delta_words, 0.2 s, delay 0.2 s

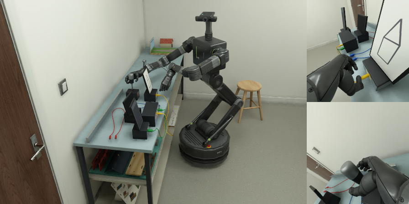R -229 905 2083, -19 27 -94, -98 0 20, 69, tips 15 5 124, 21 89 125, 4 90 125, -12 90 122, -27 88 110. L 15 989 2040, -40 91 11, 26 0 97, 9, tips 17 -30 106, 18 -65 108, 6 -44 74, -10 -40 66, -22 -39 60. Base. Camera 1078, -2 47 88, 100 5 0

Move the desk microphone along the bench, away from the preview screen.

R down 1 tipaway 0 close 10t500505500i500495500m500495500r500495500l500498500 L right 0 open 1t500500500i500500500m500500500r500500500l500500500
